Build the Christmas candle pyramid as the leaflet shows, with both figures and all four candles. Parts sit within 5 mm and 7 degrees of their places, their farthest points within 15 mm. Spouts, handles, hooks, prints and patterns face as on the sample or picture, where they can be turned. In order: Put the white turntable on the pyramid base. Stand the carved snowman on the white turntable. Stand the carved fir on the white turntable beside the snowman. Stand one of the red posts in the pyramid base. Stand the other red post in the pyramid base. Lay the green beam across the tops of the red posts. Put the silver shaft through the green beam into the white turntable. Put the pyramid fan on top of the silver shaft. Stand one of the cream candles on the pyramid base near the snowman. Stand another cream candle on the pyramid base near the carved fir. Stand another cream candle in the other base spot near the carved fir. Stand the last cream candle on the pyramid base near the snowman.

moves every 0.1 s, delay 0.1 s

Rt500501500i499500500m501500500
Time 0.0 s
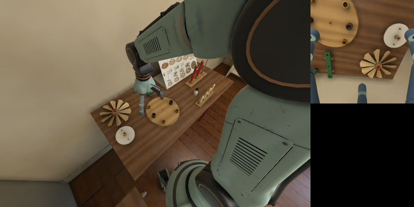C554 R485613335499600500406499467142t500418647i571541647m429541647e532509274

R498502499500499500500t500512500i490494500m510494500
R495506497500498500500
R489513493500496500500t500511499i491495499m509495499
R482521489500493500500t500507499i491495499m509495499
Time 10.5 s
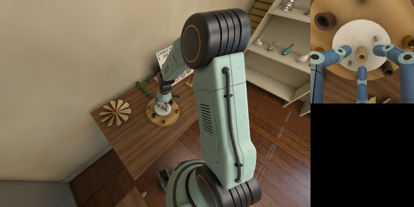C554 R512659359500600501440501420042t500471646i525515647m475515647e528527307

R522481491
R523484491
R518488493
R510493496
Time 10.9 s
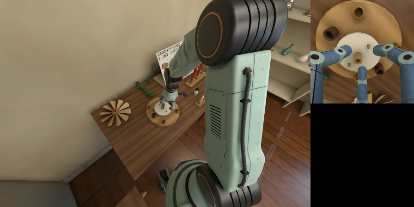C554 R521652355500600501439501420042t500471646i525515647m475515647e533521300

R505496499
hold
hold
hold
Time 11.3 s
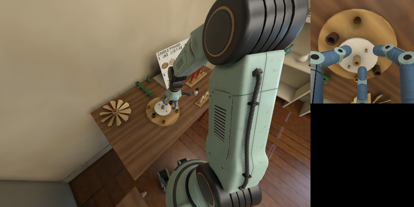C554 R523650354500600501439501420042t500471646i525515647m475515647e534521300

B501498502
B503495506
B505489512
B508484518
B511479523
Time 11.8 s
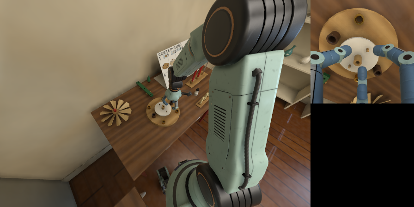C554 R523650354501600501440501420042t500471646i525515647m475515647e535521301

B513474528
B515471533
B517468536
B518466538
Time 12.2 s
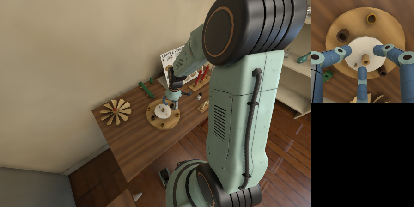C554 R523650354500600501440501420042t500471646i525515647m475515647e534521301

B519465539
B519465539
B519465539
B518467537
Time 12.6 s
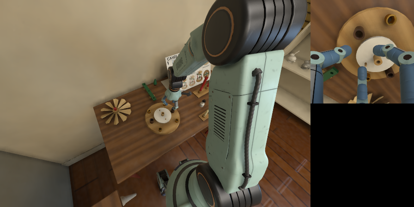C554 R523650354500600501440501420042t500471646i525515647m475515647e535521301

B517469535
B515473531
B512476527
B510480523
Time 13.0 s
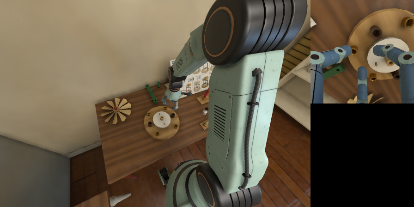C555 R523650354500600501440501420042t500471646i525515647m475515647e534521300

B508485517
B506490512
B502495506
R499500499
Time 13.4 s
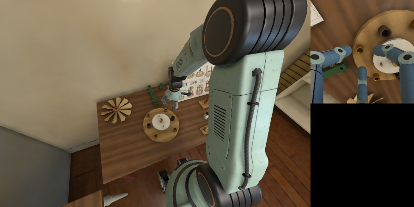C555 R523650354500600501440501420042t500471646i525515647m475515647e534521299

R499500498500499500500
hold
R500500501
hold
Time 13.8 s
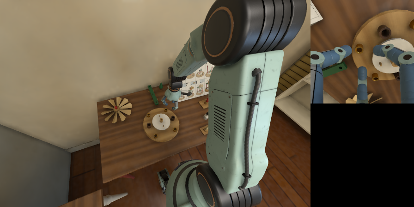C554 R523650354500600501440501420042t500471646i525515647m475515647e534521300

hold
hold
R506500499500501500500
R513499498500502500500
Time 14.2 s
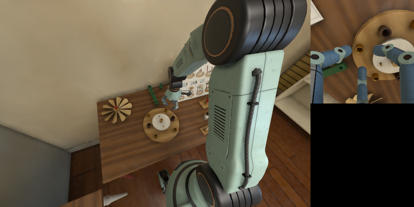C554 R523650354500600501440501420042t500471646i525515647m475515647e534520300

R525499496500504500500
R537501495500506500500
R545501495500507500500
R548501494500508500500
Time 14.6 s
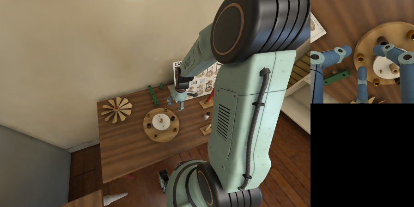C554 R536650352500600501435500424042t500471646i525515647m475515647e540519299

R549500494500509500500
R549500494499509500500
R549500494499510499500
R550500493500510499500
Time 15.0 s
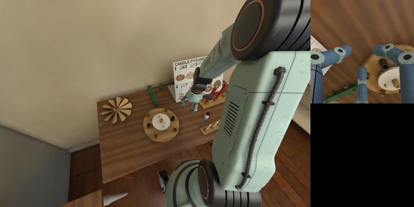C554 R558650350499600500425499434042t500471646i525515647m475515647e549519298

R549501493500509499500
R546502493500508499500
R539502494500506500500
R532503494500505500500
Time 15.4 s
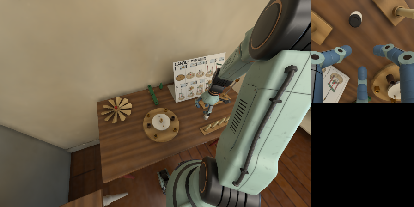C554 R579651347499600500417500444042t500471646i525514647m475515647e558520298

R522503496
R512504498
hold
R501501500
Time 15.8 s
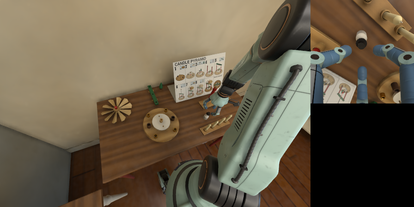C554 R587652345499600500415500447042t500471646i525515647m475515647e561521299

hold
hold
R500500500500503500500
R500500500500506500500
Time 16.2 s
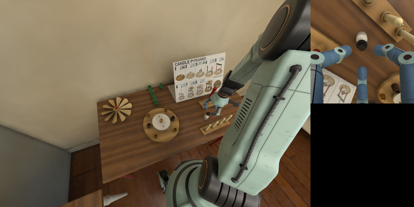C554 R587652345500600500414500449042t500471646i525515647m475515647e561521299

R500499500500510500500
R500499500499514500500
R500500500499517500500
R500500500500519499500
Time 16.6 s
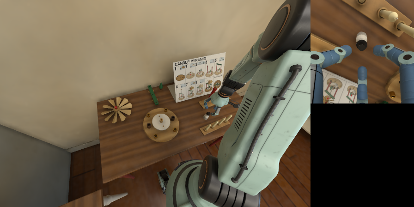C554 R587652345500600500404500471042t500471646i525515647m475515647e561521299

R500500500500519499500
R500500500500519500500
R500500500500518500500
R500500500500519500500
